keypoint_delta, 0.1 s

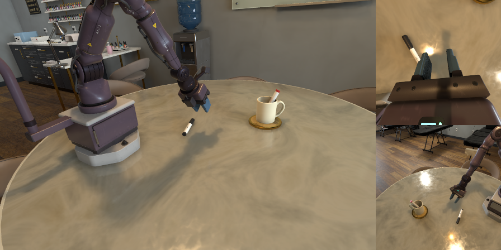R 29 336 782, 38 85 38, 83 -12 -55, 35. Camera 462, -4 47 88, 100 8 0

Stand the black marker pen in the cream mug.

R456517484486499506494497519
